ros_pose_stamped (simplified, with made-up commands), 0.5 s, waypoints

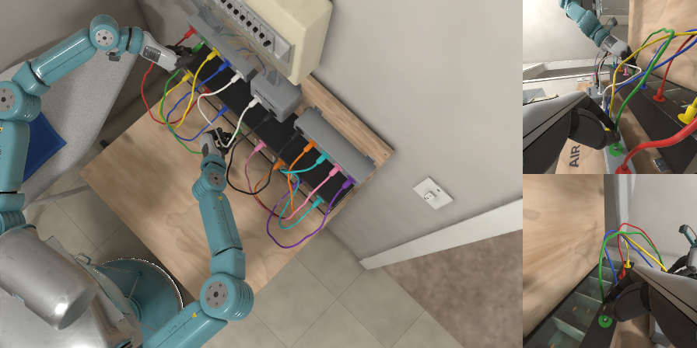R 682 40 130, 77 -6 -63, 4 100 -5, 0, tips 14 40 125, 16 57 126, 7 44 68. L 742 246 267, 78 -9 -62, 4 99 -10, 0, tips 15 -39 125, 16 -56 127, 7 -44 68. Base. Camera 440 -329 1486, 17 17 -97, 72 -70 0
right_pose: {position: {x: 0.6817, y: 0.0404, z: 0.1300}, orientation: {x: 0.009, y: 0.902, z: -0.032, w: 0.430}}
right_gripper: {position: 0.0000}
right_thumb: {thumb_x: 0.0142, thumb_y: 0.0403, thumb_z: 0.1248}
right_index: {index_x: 0.0158, index_y: 0.0569, index_z: 0.1261}
right_middle: {middle_x: 0.0067, middle_y: 0.0440, middle_z: 0.0677}
left_pose: {position: {x: 0.7422, y: 0.2465, z: 0.2668}, orientation: {x: -0.003, y: 0.899, z: -0.053, w: 0.434}}
left_gripper: {position: 0.0000}
left_thumb: {thumb_x: 0.0146, thumb_y: -0.0391, thumb_z: 0.1245}
left_index: {index_x: 0.0161, index_y: -0.0560, index_z: 0.1265}
left_middle: {middle_x: 0.0067, middle_y: -0.0441, middle_z: 0.0676}
base: {forward: 0.0000, left: 0.0000, turn_left: 0.000}

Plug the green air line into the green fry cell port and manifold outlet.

right_pose: {position: {x: 0.6917, y: 0.0393, z: 0.1311}, orientation: {x: 0.009, y: 0.902, z: -0.032, w: 0.430}}
right_gripper: {position: 0.0004}
right_thumb: {thumb_x: 0.0160, thumb_y: 0.0493, thumb_z: 0.1220}
right_index: {index_x: 0.0178, index_y: 0.0476, index_z: 0.1234}
right_middle: {middle_x: 0.0067, middle_y: 0.0440, middle_z: 0.0669}
left_pose: {position: {x: 0.7513, y: 0.2492, z: 0.2665}, orientation: {x: -0.003, y: 0.899, z: -0.053, w: 0.435}}
left_thumb: {thumb_x: 0.0161, thumb_y: -0.0475, thumb_z: 0.1219}
left_index: {index_x: 0.0179, index_y: -0.0445, index_z: 0.1226}
left_middle: {middle_x: 0.0067, middle_y: -0.0441, middle_z: 0.0675}
base: {forward: -0.0002, left: 0.0000, turn_left: 0.000}
